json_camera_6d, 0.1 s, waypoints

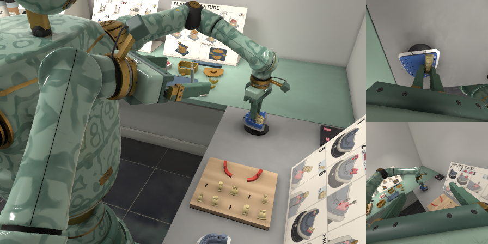R -4 -88 551, 70 -14 70, 66 49 -57, 110. L 260 -29 1080, 1 81 59, -65 45 -61, 15. Base. Camera 1533, 0 -82 -58
{"right": {"position": [-0.004, -0.088, 0.551], "rotation": [0.263, -0.862, -0.433, 0.660, 0.488, -0.571], "gripper": 0.110}, "left": {"position": [0.260, -0.029, 1.080], "rotation": [0.756, 0.381, -0.532, -0.654, 0.449, -0.609], "gripper": 0.015}, "base": [0.000, 0.000, 0.000]}

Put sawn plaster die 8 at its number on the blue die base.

{"right": {"position": [-0.003, -0.088, 0.551], "rotation": [0.263, -0.863, -0.432, 0.660, 0.487, -0.571], "gripper": 0.110}, "left": {"position": [0.260, -0.024, 1.083], "rotation": [0.757, 0.380, -0.533, -0.654, 0.449, -0.609], "gripper": 0.000}, "base": [0.000, 0.000, 0.000]}
